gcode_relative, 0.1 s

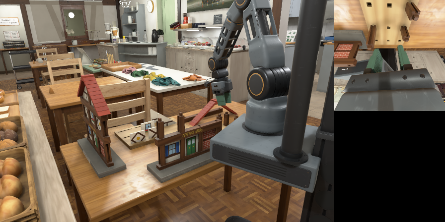R 302 -182 173, -23 4 -97, -12 -99 -1, 40. Base. Camera -157 840 521, 59 -74 -33, -79 -61 -4

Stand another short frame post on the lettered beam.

G91 G1 X-12.5 Y-12.6 Z-9.6 A0.1 B0.1 C-3.2 S39.7
